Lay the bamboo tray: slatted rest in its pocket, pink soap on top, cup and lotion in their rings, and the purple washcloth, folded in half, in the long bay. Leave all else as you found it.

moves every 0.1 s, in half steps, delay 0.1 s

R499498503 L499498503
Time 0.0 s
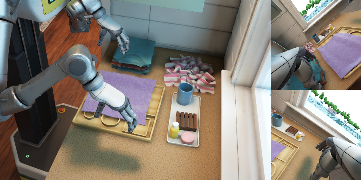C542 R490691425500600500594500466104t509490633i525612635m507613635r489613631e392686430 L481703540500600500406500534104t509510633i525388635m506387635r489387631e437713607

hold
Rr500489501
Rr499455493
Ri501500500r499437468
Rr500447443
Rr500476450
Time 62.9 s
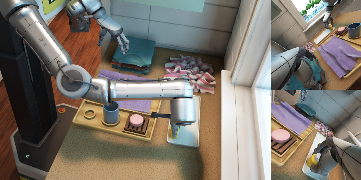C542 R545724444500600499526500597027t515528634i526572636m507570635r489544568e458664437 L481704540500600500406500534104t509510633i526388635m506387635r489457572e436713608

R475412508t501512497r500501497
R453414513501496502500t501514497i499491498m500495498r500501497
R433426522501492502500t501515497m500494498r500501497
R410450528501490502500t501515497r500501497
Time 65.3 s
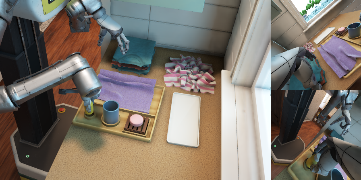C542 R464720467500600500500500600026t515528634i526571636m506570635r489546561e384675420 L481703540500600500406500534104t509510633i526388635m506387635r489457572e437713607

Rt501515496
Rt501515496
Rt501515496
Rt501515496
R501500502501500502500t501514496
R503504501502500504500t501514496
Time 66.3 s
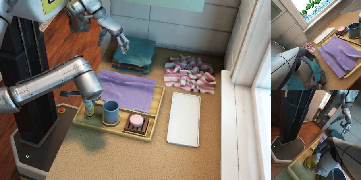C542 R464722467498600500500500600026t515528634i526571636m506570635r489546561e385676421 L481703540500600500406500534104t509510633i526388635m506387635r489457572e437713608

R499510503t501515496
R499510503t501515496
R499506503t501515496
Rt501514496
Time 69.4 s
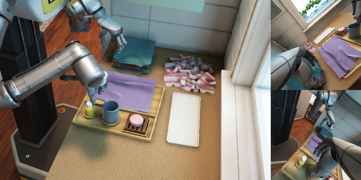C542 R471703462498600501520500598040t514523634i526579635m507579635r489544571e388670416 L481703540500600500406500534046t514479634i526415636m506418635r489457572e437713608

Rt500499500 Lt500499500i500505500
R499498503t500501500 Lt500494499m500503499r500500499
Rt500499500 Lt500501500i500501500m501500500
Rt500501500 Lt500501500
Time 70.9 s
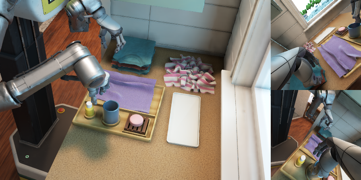C542 R472703462498600501520500598040t514523634i526579636m507579635r489544571e388670415 L480703541500600500406499533039t514477634i526422636m507422636r489457571e435713607

B484476527
B481471532
B479467537
B476463542
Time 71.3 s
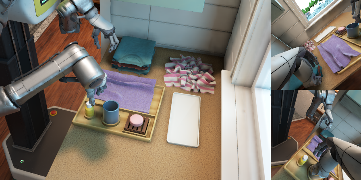C542 R469703461498600500513500599040t514523634i526579636m507579635r489544571e390670408 L472703540500600500403500526039t514477634i526422636m507422636r489457571e422713603

B473458548
B471454552
B469449556
L497498499 B467446559
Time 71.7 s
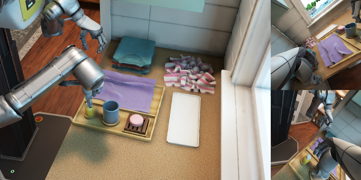C542 R465703458498600500498500600040t514523634i526579636m507579635r489544571e396670392 L456703537500600500401500511039t514477634i526422636m507422636r489457571e394713589

B464443563
B463441566
B462439568
B461436570
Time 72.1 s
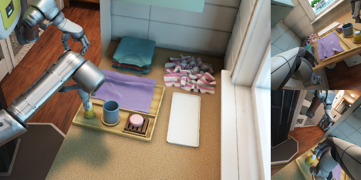C542 R461703453498600500480500598040t514523634i526579636m507579635r489544571e405670376 L438703529500600500400500493039t514477634i526422636m507422636r489457571e367713570

B461435572
B460434573
B460433573
B460433573
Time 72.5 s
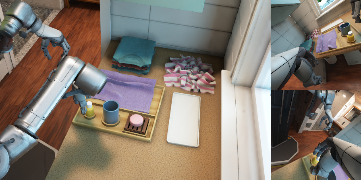C542 R458703448498600499460500592040t514523634i526579636m507579635r489544571e419670360 L420703517500600500404500472039t514477634i526422636m507422636r489457571e342713542

B460434573
B460435572
B461435572
B462437570
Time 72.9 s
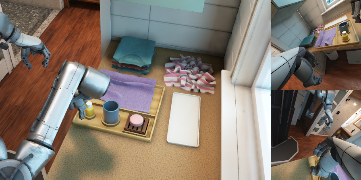C542 R456703442498600499444500583040t514523634i526579636m507579635r489544571e432670351 L406703504500600500411500455039t514477634i526422636m507422636r489457571e327713518

B463439567
B464442564
B466445561
B468449558
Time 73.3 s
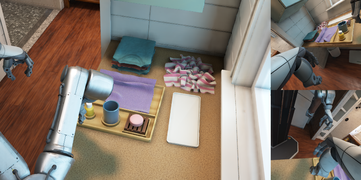C542 R455703436498600499429500570040t514523634i526579636m507579635r489544571e449670342 L394703486500600500421500439039t514477634i526422636m507422636r489457571e314713485

B470452553
B472456549
B475460545
B477465540
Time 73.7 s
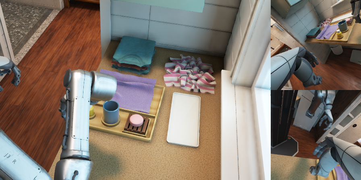C542 R456703431499600499418500557040t514523634i526579636m507579635r489544571e468670337 L387703470500600500433500426039t514477634i526422636m507422636r489457571e307713452

B480469534
B483474529
B486479524
B489485518
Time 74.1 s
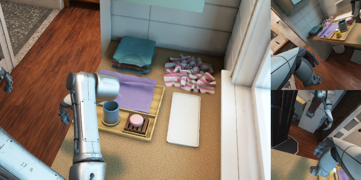C542 R456703428499600498413500550040t514523634i526579636m507579635r489544571e475670335 L384703461500600500439500421039t514477634i526422636m507422636r489457571e306713439

B493490512
hold
hold
hold
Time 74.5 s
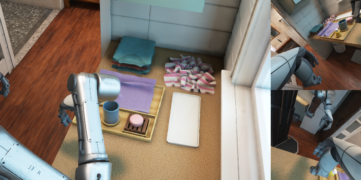C542 R456703427499600498411500546040t514523634i526579636m507579635r489544571e478670335 L383703457500600500442500418039t514477634i526422636m507422636r489457571e306713432

hold
hold
R510498509500508500500 L515498504500498500500
R525498522500518500500 L535498516500496500500
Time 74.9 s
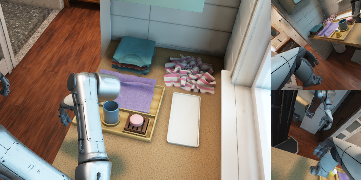C542 R456703427499600498412500547040t514523634i526579636m507579635r489544571e478670335 L383703458500600500442500418039t514477634i526422636m507422636r489457571e308713433

R542498538500526500500 L557500528500494500500
R553498547502532499500 L571500535502492499500e568492527
R556498550502536499500 L579498538502490499500e570488557
R556498550501540497500 L582496539501490497500e568482578
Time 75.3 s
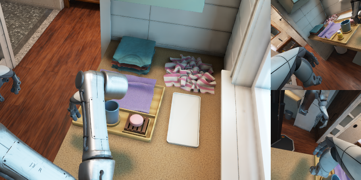C542 R466703435498600499422499563040t514523634i526579636m507579635r489544571e479671339 L396703463499600500447499415039t514477634i526422636m507422636r489457571e321711439

R557496552501540497500 L584496540501490497500e567476580
R557496552503538497500 L584498540501490497500e565472581
R559496551503538497500 L584498538501490497500e562466580
R559496551502540499500 L584498540501490497500e563462575
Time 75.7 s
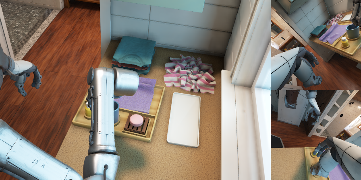C542 R479703446498600499443500582040t514523634i526579636m507579635r489544571e479673346 L414704471499600500453500412039t514477634i526422636m507422636r489457571e335706455

R559496551502540499500 L584496540501490497500e561456572
R559498551503538497500 L584496540501490497500e560450570
R557498552503538497500 L584496540501490497500e560446564
R557498552501538497500 L584496540500490496500e561442561
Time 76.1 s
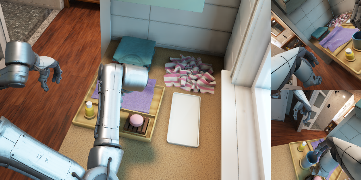C542 R491703457498600500467499594040t514523634i526579636m507579635r489544571e480674354 L432703479499600501459500409039t514477634i526422636m507422636r489457571e348696468

R558496554501540497500 L586496539500490496500e560436559
R559496551501540497500 L586498539501492497500e561426561
R556496550503538497500 L584498540501492497500e562422549
R553498549503538497500 L582498539503490497500e561420541
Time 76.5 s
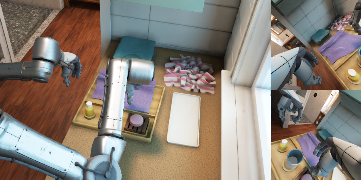C542 R502703466498600500491499600040t514523634i526579636m507579635r489544571e480675361 L448704486499600501465501406039t514477634i526422636m507422636r489457571e358685477

R549506544503538497500 L576506535502490495500e559422531
R542514538501538497500 L566516533500490496500e553428523
R533520532500530496500 L550524526e540444513
R524526525500520496500 L534530518501496497500e529460507
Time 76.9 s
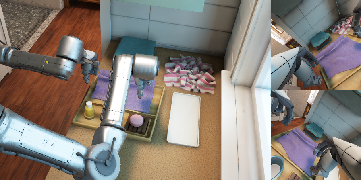C542 R514706476499600502520499598040t514523634i526579636m507579635r489544571e478677373 L466706494499600502472502404039t514477634i526422636m507422636r489457571e372667484

R518534516 L518538512e518474506
R512542512501504497500 L509540507e513480505
R508544508 L504536505e507484506
R500538504 L501530502e507484506
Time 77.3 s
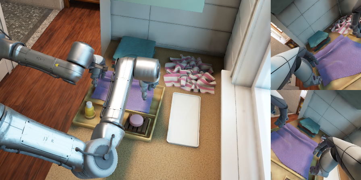C542 R519713480500600502527498596040t514522634i526579636m507579635r489544571e476679377 L471714497500600502473502404039t514477634i526422636m507422636r489457571e375663485

R498522501 L498518501e505486507
R497508499 Le505484507
L495500498
hold
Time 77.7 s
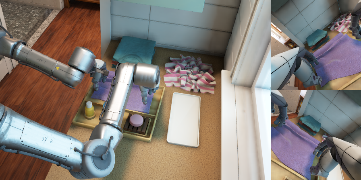C542 R519718480500600502527498596040t514522634i526579636m507579635r489544571e475680377 L471718497500600503473503404039t514477634i526422636m507422636r489457571e375660487

hold
hold
R496514500 L498514501e506494498
R496530500500498500500 L496532500497500499500e508492499
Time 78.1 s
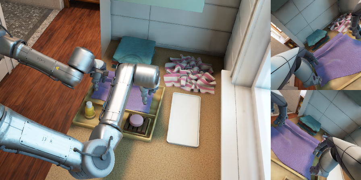C542 R519718480501600502527498596040t514522634i526579636m507579635r489544571e475681377 L471718497500600502473502404039t514477634i526422636m507422636r489457571e375660487

R496538500 L495538498e508490499
R496532502 L494534492e510488498
R496528500 L495528487e512488497
R497524499 L494522485e512486497
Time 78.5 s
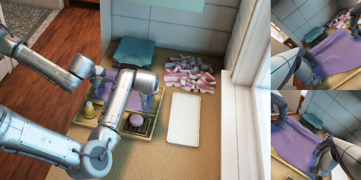C542 R519726480500600502526498597040t514522634i526579636m507579635r489544571e473682377 L471726496501600501474502404039t514477634i526422636m507422636r489457571e376659487

R497518499 L495516487e511488495
R497510499 L494512492m500498500e508490494
R497504499 L496508495e509492496
R497502499 Le507492497
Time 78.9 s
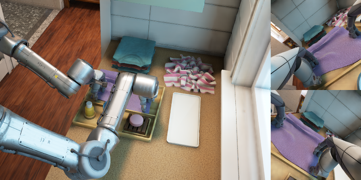C542 R519730480501600502526498597040t514523634i526579636m507579635r489544571e472683378 L470730494501600502474502404039t514477634i526421636m507422635r489457571e378655487

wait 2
Lm501498500
hold
Rt500502500i500497499m500498500 Lt500499500i500502500m500500501
R496500502t501505500i500494499m500495500 L496502502504500500500t501496500i500506500m500503501e507496495
